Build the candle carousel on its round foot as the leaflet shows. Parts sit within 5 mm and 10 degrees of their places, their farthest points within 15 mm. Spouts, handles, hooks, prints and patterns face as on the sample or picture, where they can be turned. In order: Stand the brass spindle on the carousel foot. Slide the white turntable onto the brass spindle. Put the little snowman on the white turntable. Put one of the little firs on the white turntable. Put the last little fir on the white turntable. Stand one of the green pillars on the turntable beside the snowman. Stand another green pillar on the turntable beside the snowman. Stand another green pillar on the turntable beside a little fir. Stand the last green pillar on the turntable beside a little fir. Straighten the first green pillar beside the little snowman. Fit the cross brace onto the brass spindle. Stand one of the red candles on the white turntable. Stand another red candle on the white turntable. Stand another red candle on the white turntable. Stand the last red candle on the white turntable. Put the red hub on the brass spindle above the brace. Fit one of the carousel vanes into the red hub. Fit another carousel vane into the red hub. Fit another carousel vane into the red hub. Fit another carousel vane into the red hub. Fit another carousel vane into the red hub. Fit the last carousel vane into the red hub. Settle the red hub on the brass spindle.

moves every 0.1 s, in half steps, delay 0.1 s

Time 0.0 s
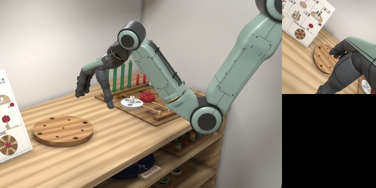C521 R470623554500600500420500561115t519487648i527625649m505626650r484626645e559625538

hold
B502500496
B506500485
B511500471
R498502506 B516499459
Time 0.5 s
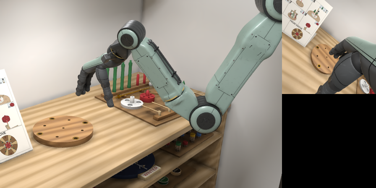C521 R470623562500600500423500564115t519487648i527625649m505626650r484626645e557625542

B520499450
B522499447
R502500501 B522499446
B520499450
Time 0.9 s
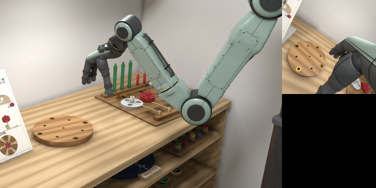C521 R470623592500600500435500576115t519487648i527625649m505626650r484626645e554625558

B517499457
R501498498 B513499468
B508500481
R500498496 B504500497
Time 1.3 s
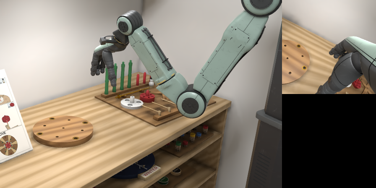C521 R473623611500600500443500582115t519487648i527625649m505626650r484626645e553625568

B507500514
B516500530
R496502500 B524501540
B526501543
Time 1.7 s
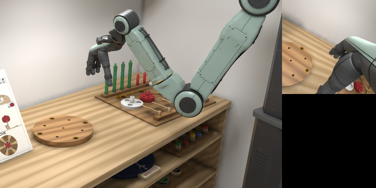C521 R465623604499600500437500577115t519487648i527625649m505626650r484626645e547625569

B522501536
B514500523
hold
R508496498
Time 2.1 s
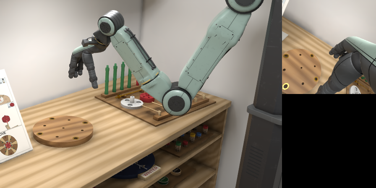C521 R455623599500600500431500572115t519487648i527625649m505626650r484626645e541625570

hold
hold
hold
hold
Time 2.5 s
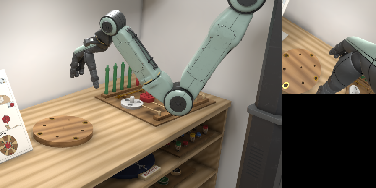C521 R456623600500600500431500572115t519487648i527625649m505626650r484626645e541625570

R501498498
hold
hold
hold
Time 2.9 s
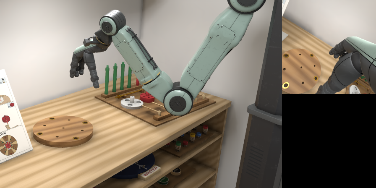C521 R456623600500600500431500573115t519487648i527625649m505626650r484626645e541625570

E505497
E522488
E542477
E551471
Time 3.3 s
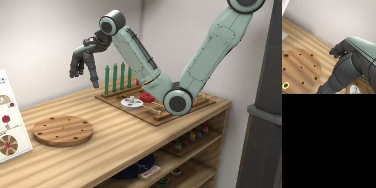C521 R456623600500600500431500573115t519487648i527625649m505626650r484626645e541625570

E540477
hold
hold
hold
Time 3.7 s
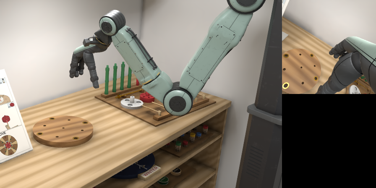C521 R456623600500600500431500573115t519487648i527625649m505626650r484626645e541625570

hold
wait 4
Ri501500500m501500500r500482501
Ri503500500m502500500r500449490
Rm502500500r502428457
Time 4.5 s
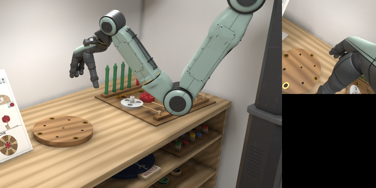C521 R456623600500600500431500573115t519487648i528625649m506626650r484613646e541625570

Rm502500500r503446438
Rr502478449
hold
hold
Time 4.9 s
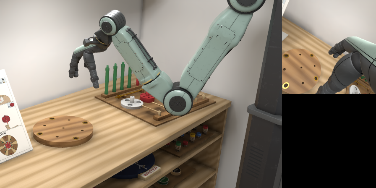C521 R456623600500600500431500573115t519487647i530625649m508626650r486548583e541625570

R503496506t500501500i500496501m500499500
R506494511t500504501i500493501m500496500
R509498519t500507501i501491500m500492500
R511504529t500509501i501490500m500490500
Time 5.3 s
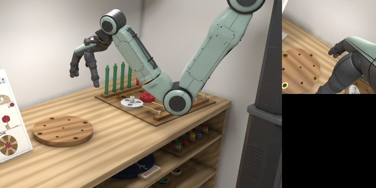C521 R457623601500600500431500573112t520490648i530619650m508623650r486548580e541625571

R514508538501498501500t500511500i500490500m500489500
R519510544t500511500i500490500m500489500
R524514551t500510500i500490500m500490500
R525514555t500510500i500490500m500490500
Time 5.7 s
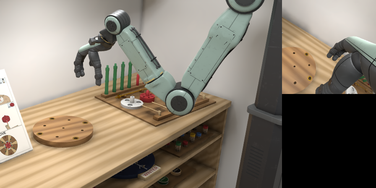C521 R461624610499600501430499572084t520503649i531605650m508609650r486548580e545627574

R524514557501500501500t500511500i500490500m500490500
R524514557t500511500i500489500m500489500
R527516557501500501500t500510500i500489500m500489500
R525516558503500503500t500510500i500489500m500489500
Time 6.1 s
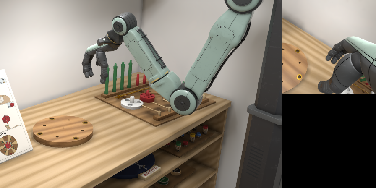C521 R466628623499600501430498572058t520517649i531592650m508595650r486548580e550628578

R525516558t500509500i500489500m500489500
R527516557t500509500i500494500m500489500
R527514557503500503500t500510500i500494500m500495500
R524516557t500509500i500496500m500495500
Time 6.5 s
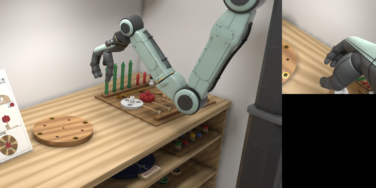C521 R472631636497600502430497571033t520528649i531580650m508581650r486548580e555629581

R525516555t500504500m500496500
R527516557501500501500m500499500
R525518558503500503500t500505499i500497499m500498499r500501498
R525520555t500502500i500499500m500499500r501500500
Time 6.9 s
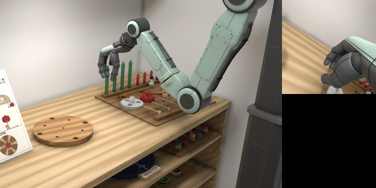C521 R477635649496600503430495571024t520534649i531577650m508578650r486548580e558629584

R525518555i500501500
R525518555503500503500r500500501
R525520555i500501500
R527522554
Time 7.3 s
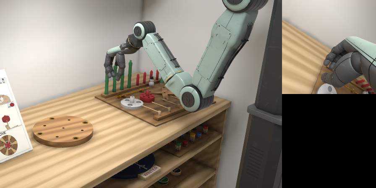C521 R483640662494600504430493571022t520536649i531577650m508577650r487548580e560629588

R525522555501500501500
R527524554
R527524554503500503500
R527524554
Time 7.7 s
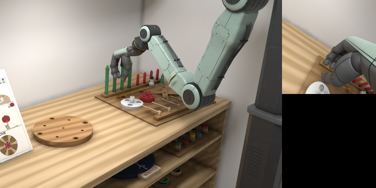C521 R489645674494600504430492571022t520536649i531577650m508577650r486548580e562628592

R528526553
R526528551
R525528553
R525528553501500501500
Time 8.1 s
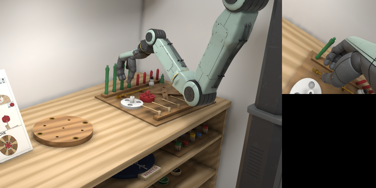C521 R494651686493600505430491571022t520536649i531577650m508577650r486548580e563627596

R525530550
R525532550503500500500
R523532546
R522528541
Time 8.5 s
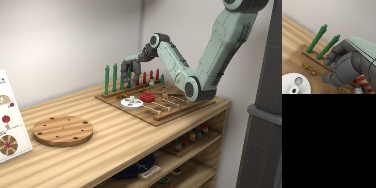C521 R500658698493600506430491570022t520536649i531577650m508577650r486548580e564625602

R516524536501500499500
R511524529
R505520518500500497500
R503516508
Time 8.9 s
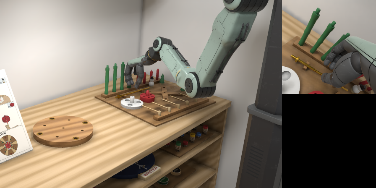C521 R503664705493600506429491570022t520536649i531577650m508577650r486548580e564623606

R500510503
hold
hold
R500508500t500502500i500498500m500498500
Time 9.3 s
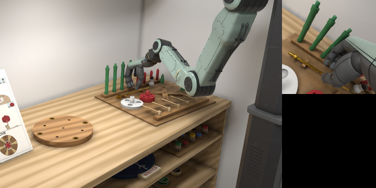C521 R503665706494600506429492570022t520536649i531577650m508577650r486548580e564623606

R500518500t500506500i500495500m500495500
R500524500i500495500m500495500
R500526503t500505500i500495500m500495500
R501524501t500505500i500495500m500495500
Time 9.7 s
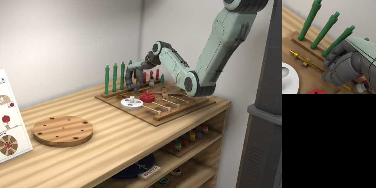C521 R503669706494600505429492570012t520541649i531572650m508572650r486548580e564623606

R500518500t499505500i500495500m500495500
R500510500t499505500i500494500m500495500
Rt500502499i500499499m500499499
Rt501508497i499497498m500497498r500500498
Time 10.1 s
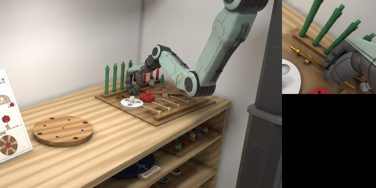C521 R503672706494600506429492570004t519544650i531567651m508568651r486548580e564623606

Rt502515494i498494497m500494496r500500496
Rt502517493i498492497m500492496
R500498500t502516494r500500496
R500490500r500500497
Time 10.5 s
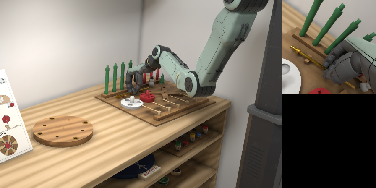C521 R503673706494600506429492570002t520546648i531568650m509568649r486549576e564623606

R500480500r500500497
R500472500r500501497
R500466500
R500478500r500501497
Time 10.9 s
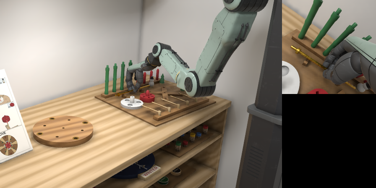C521 R503668706494600506429492570002t520546648i531568650m509567649r486549572e564623606

hold
R499500499r500501497
hold
R500498500
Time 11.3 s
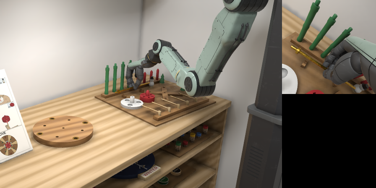C521 R503666706494600506429492570002t520546648i531568650m509567649r486550569e564623606

R500492497507496498500r500501499
R498486490515492495500
R490480478525486490500
R481476464533480484500
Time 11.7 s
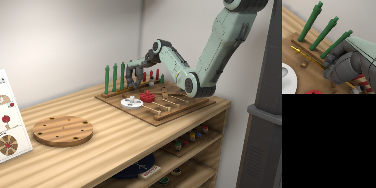C521 R503664705497599513426488566002t520546648i531568650m509567649r486551568e565625602

R463472437537474480500
R446470413537472477500
R439470398534476480500
R434472391530480484500
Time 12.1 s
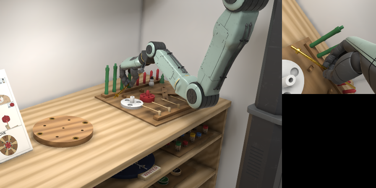C521 R494657691506591541413485547002t520546648i531568650m509567649r486552568e566630585

R435474390526482489500
R434476391525482490500
R436478393522482490500
R434478391522482493500
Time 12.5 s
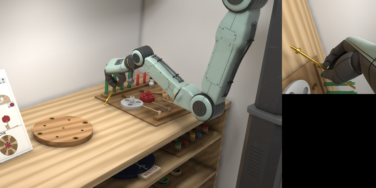C521 R480651667507579561406485531002t520546648i531568650m509567649r486552568e569633573

R434478391522484493500
R436480393522484493500
R436480393524484495500
R436482393525482496500
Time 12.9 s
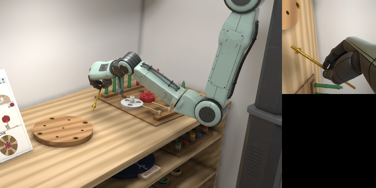C521 R465645643502566575402486516002t520546648i531568650m509567649r486552568e570633567

R436484393525482496500
R437486391527480497500
R437488391532478497500
R439490395537476498500
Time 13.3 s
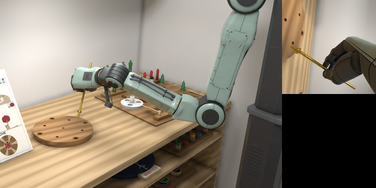C521 R450641619492549587401487499002t520546648i531568650m509567649r486552568e568633564

R448498409541472500500
R460506428544470499500
R477514454542472498500t503515495
R489520476537474498500
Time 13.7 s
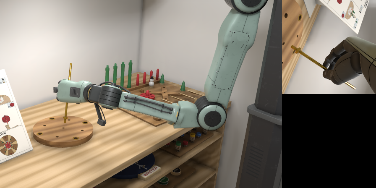C521 R439639600474519595403492475002t520546648i531568650m509567649r486552567e569633562

R495522490528480499500
R498518496520486496500
R500510500
R501504501501498499500
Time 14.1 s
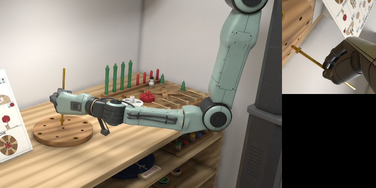C521 R437643597462501592408500462002t520546648i531568650m509567649r486552567e573634562

hold
hold
hold
R501504499500500497500
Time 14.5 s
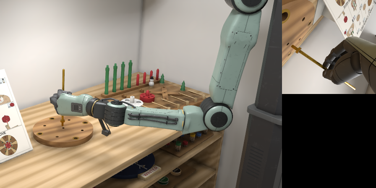C521 R437643597461501592408501461002t520546648i531568650m509567649r486552567e573634562

R501508499501500496500
R501506499
hold
hold
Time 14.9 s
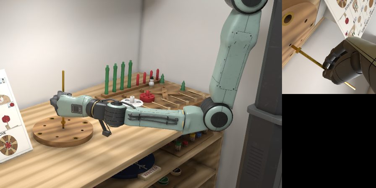C521 R437644597461501592408503461002t520546648i531568650m509567649r486552567e573634562

hold
R500500500
R500502500
R500506500
R500508500
R500510500
R500510500
